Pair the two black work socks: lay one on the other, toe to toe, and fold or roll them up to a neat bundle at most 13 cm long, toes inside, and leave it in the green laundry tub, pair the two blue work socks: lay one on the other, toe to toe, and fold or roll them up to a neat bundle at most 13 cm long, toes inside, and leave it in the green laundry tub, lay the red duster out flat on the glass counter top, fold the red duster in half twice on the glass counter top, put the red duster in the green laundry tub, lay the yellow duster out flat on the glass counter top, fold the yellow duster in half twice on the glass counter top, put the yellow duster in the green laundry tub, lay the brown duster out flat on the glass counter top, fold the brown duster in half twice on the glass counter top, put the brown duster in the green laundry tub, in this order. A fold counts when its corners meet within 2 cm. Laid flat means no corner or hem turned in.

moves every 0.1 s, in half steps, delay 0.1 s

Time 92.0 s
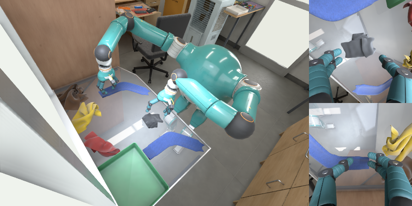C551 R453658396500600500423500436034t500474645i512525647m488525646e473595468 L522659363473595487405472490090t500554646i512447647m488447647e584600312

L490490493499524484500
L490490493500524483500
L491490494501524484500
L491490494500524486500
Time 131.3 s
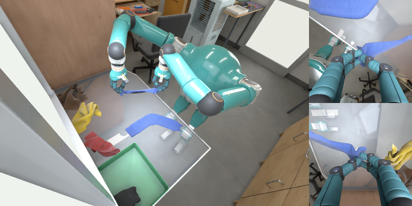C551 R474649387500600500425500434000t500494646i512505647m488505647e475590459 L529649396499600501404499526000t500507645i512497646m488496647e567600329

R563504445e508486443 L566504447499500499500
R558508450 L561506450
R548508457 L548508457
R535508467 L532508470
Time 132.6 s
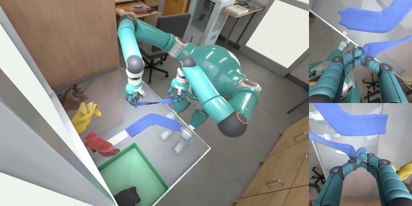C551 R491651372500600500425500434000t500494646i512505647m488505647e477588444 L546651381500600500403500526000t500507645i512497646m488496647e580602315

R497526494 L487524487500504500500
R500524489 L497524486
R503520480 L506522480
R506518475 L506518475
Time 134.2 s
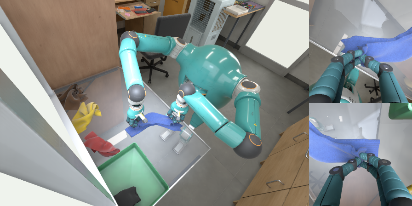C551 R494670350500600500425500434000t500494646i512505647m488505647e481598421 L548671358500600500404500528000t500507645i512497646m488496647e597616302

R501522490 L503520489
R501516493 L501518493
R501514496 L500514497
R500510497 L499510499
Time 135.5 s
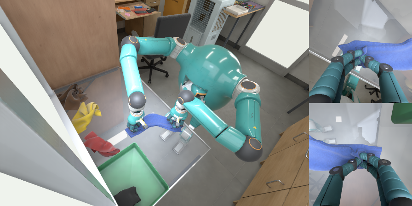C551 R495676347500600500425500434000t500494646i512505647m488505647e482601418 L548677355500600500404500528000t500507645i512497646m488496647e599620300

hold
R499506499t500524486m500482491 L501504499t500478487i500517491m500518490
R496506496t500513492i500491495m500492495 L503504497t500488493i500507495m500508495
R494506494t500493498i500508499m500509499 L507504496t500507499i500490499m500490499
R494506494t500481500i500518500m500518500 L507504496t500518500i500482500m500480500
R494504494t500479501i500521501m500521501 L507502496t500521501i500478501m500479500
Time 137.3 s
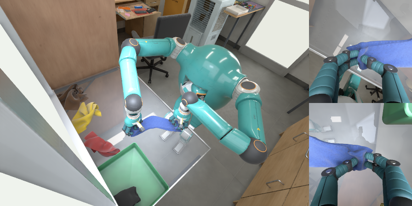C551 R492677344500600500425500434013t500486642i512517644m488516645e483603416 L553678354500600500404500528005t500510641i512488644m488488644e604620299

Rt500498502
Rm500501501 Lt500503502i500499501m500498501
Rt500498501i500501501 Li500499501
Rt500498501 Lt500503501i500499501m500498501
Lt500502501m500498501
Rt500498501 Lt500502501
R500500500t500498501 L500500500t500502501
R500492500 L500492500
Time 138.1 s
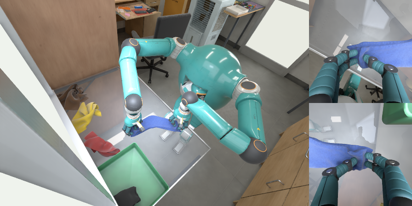C551 R492677344500600500425500434016t500484644i512518646m488517646e483603416 L553678354500600500404500528011t500514644i512485646m488486645e603620299

R500482500t500498501 L500482500
R500472500 L500472500
R500466500 L500466500t500505501i500495501m500495501
R500464500t500495500i500503500m500505500 L499464499t500511501i500490501m500490501
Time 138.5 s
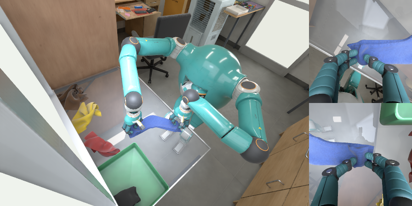C551 R492671344500600500425500434018t500482645i512518646m488517646e483601417 L553672354500600500404500528016t500517645i512484646m488484646e604617299

R500466500t500492500i500507500m500508500e506478503 L499466499e500476503
R500478500 L500478500t500506500i500494500e501480501
R500492500
hold
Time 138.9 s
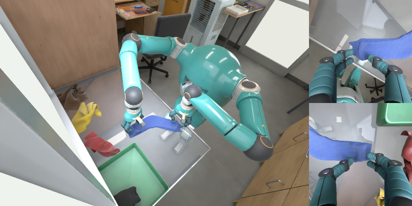C551 R492667344500600500425500434032t500475645i512524646m488524646e484598417 L553667354500600500404500528033t500526646i512476647m488475647e604613299

hold
R493496513500498500500 L500508500
R485492530500496500500 L500514500501498501500
R476486544500496500500 L500518500501496501500
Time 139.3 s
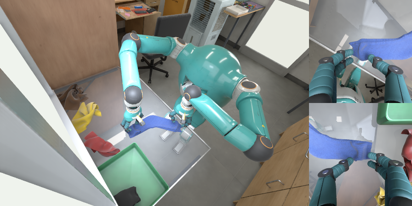C551 R491666346500600500426500433034t500474645i512525646m488525646e483598418 L553668354500600500404500528034t500526646i512475647m488475647e604613299

R472484551500494500500 L500518500501494501500
R469482559500494500500 L500518500
R466482565501494499500e480482565 L500518500499496501500
R462480569501494499500e482484569 L499518501499496501500
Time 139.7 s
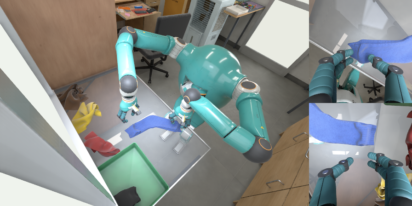C551 R484662358499600500429499430034t500474645i512525646m488525646e478596429 L553672354499600501403498525034t500526646i512475647m488475647e605616299

R462480569501494499500 L499518501501496501500
R462480569500494500500 L500516500
R463480565500494500500 L500512497
R468480561501494499500 L500508500
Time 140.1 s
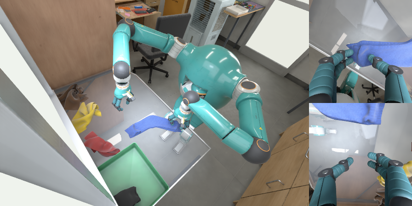C551 R476658372500600499432499427034t500474645i512525646m488525646e474593445 L552676354498600501403498523034t500526646i512475647m488475647e605618298

R470484555501494499500 L500508500
R476488547501494501500 L500510500
R482490535 L500510500
R490494518e503492517
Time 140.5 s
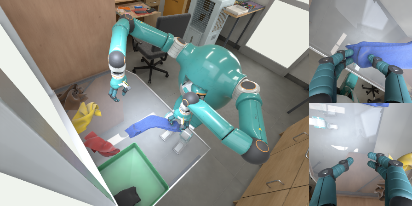C551 R470655384500600500435499424034t500474645i512525646m488525646e473593457 L552677354498600501403498523034t500526645i512475647m488475647e605619298

hold
R499500499501500499500
hold
Lm500499500
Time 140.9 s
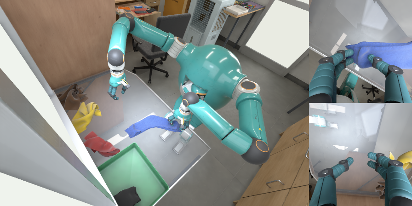C551 R470654385500600500435500424034t500474645i512525646m488525646e473592459 L552678354498600501403498523034t500526645i512475647m488476646e605619298

R500500500
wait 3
L499504501t500495501i500505500m500504501
L496504501t500495500
L494504500t500495500i500505500m500504500
L494506500t500494500i500506500m500505500
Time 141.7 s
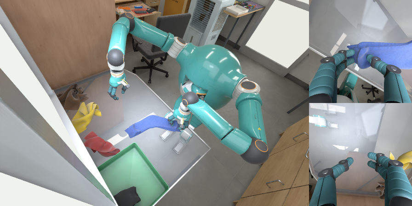C551 R470654385500600500435500424034t500474645i512525646m488525646e473592459 L552677354498600501403497523026t500522646i512479647m488478647e604619298

L496506501i500505500m500505500
L496504501t500495500i500505500
L496504501t500495500i500506500m500504500
L496506501t500495500i500506500m500504500
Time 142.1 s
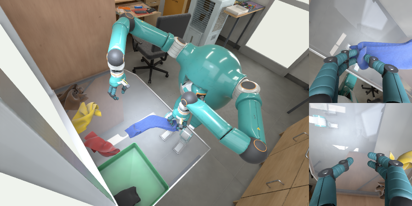C551 R470654385500600500435500424034t500474645i512525646m488525646e473592459 L550677354497600501403497523015t500516645i512485647m488484646e603619299

L494504500t500495500i500506500m500504500
L494504500t500496500i500506499m500504500
L496506501t500496500i500506499m500504500
L496504501t500496500i500506499m500504500
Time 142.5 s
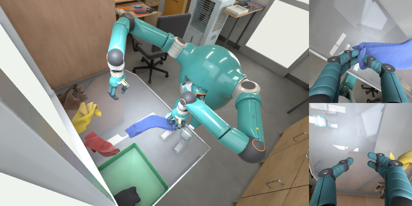C551 R470654385500600500435500424034t500474645i512525646m488525646e473592459 L549678354497600501403497523004t500511645i512491647m488488646e602619299

L496504501t500496500m500504500
Lt500501500i500507499m500505500
Li500502499m500505500
Lm500506500
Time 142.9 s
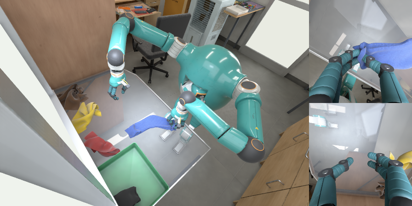C551 R470654385500600500435500424034t500474645i512525646m488525646e473592459 L549677355498600501403497523002t500511646i512492648m488491647e601619299

Lm500506500
Lm500506499
Lt500498499i500503499m500502499
Lt500490496i500509496m500508496
Lt500481491i500515493m500514493
L497496500499498499500t500476487i500519490m500519490
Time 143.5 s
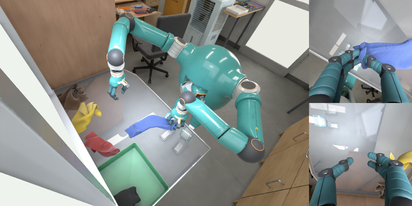C551 R470654385500600500435500424034t500474645i512525646m488525646e473592459 L549677355498600501403497523001t500512645i512493647m488494647e601620299

L493486499499496496500i500518491
L487476499499494496500t500478488
L484472499500492497500
L482470499500490500500
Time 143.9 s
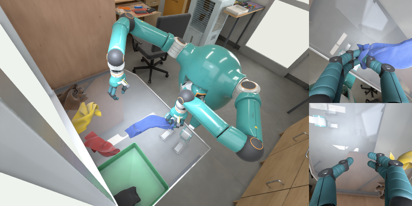C551 R470654385500600500435500424034t500474645i512525646m488525646e473592459 L547675354500600500402500520000t500510645i512494646m488495647e599618300

L479472499500490500500
L486482500
hold
hold
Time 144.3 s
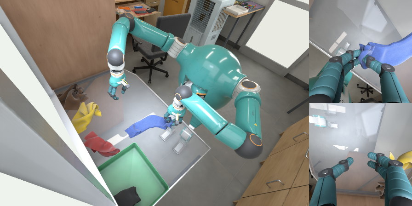C551 R470654385500600500435500424034t500474645i512525646m488525646e473592459 L544669354500600500401500514000t500510645i512494646m488495647e597615302

hold
hold
L487484499500492500500
L475470497500486500500
L466464497500484500500
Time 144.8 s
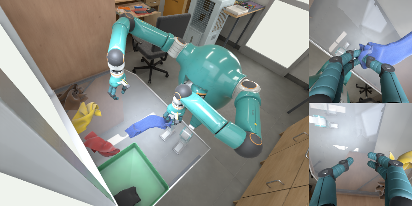C551 R470654385500600500435500424034t500474645i512525646m488525646e473592459 L542667354500600500401500511000t500510645i512494646m488495647e596614302

L466468497500482500500
L463470497500480500500
L460474497500480500500
L459478496499480499500
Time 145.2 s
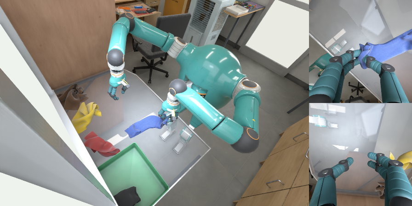C551 R470654385500600500435500424034t500474645i512525646m488525646e473592459 L534660353500600501400500497000t500510645i512495646m488495647e592611305

L456484496500478497500
L455492497503478494500
L456500496504478490500
L456508496504478487500
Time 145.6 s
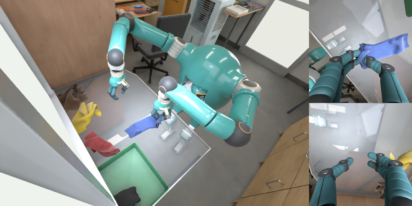C551 R470654385500600500435500424034t500474645i512525646m488525646e473592459 L525657353504600502402504481000t500510645i512495646m488495647e585609309

L456516496503478486500
L458520497503480486500
L460524497503480489500
L463526497503482489500
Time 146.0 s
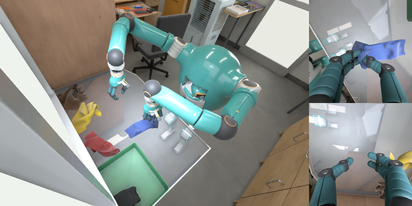C551 R470654385500600500435500424034t500474645i512525646m488525646e473592459 L516661352514599507407515466000t500510645i512495646m488495647e576611316

L465528496501484487500
L466530497500484489500
L469528497500484492500
L472528497500486492500
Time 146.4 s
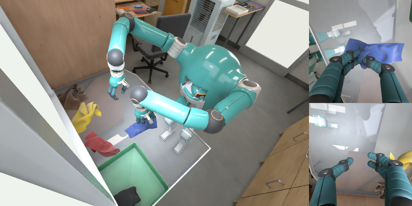C551 R470654385500600500435500424034t500474645i512525646m488525646e473592459 L509667351522597510414524455000t500510645i512495646m488495647e569614323

L475528497500488492500
L479526499500492494500
L484522499500494497500
L493514499500496497500
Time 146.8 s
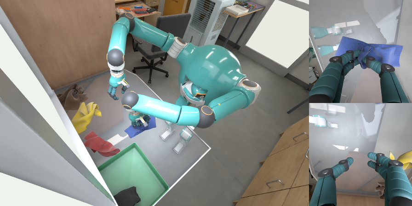C551 R470654385500600500435500424034t500474645i512525646m488525646e473592459 L504672351526596512419529449000t500510645i512495646m488495647e563618331

hold
hold
hold
hold
L497500500t500482490i500513493m500515492
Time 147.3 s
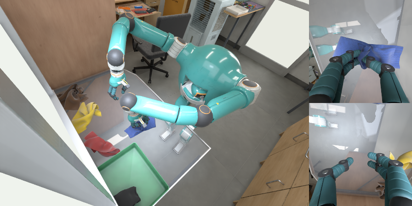C551 R470654385500600500435500424034t500474645i512525646m488525646e473592459 L503673351527595513420530448000t500510645i512495646m488495647e562619333

L496500499t500495496i500501498m500501497
L494498497t500511500i500486500m500486499
L494498497t500516501i500481501m500482500
L494500497t500517502i500481501m500481501
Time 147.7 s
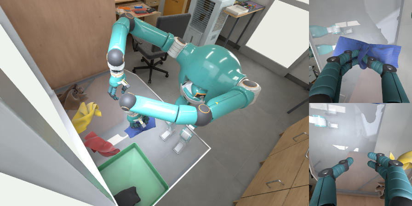C551 R470654385500600500435500424034t500474645i512525646m488525646e473592459 L502673350527595513420530448017t500518645i512484646m488485646e561618334

L494500494t500509501i500490501m500490501
L494498494t500503500i500497500
L494498497
L494500497
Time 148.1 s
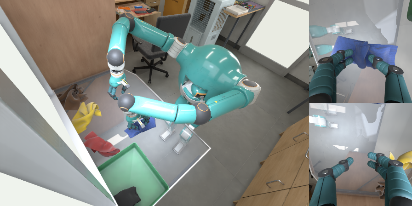C551 R470654385500600500435500424034t500474645i512525646m488525646e473592459 L501673349527595513420530448035t500527645i512475647m488475647e560618335

L494500497
L494500494
L494498494
hold
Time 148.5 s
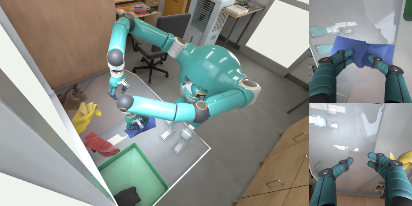C551 R470654385500600500435500424034t500474645i512525646m488525646e473592459 L500673348527595513420530448035t500526645i512475647m488475647e559618337

hold
hold
L497490500497496506500
L496480499496494510500
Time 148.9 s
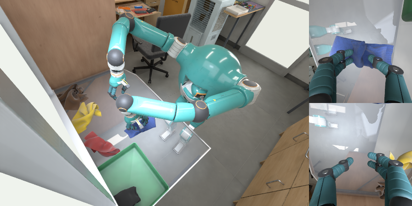C551 R470654385500600500435500424034t500474645i512525646m488525646e473592459 L500673348527596513420529447035t500526645i512475647m488475647e559618338

L494476494496494513500
L490480493496492513500
L483486489493492516500
L477490483487492521500
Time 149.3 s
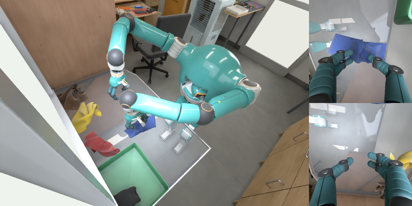C551 R470654385500600500435500424034t500474645i512525646m488525646e473592459 L498668347517598510421520442035t500526645i512475647m488475647e562615333

L473494479486490523500
L473496479487490521500
L482498487492494514500
hold
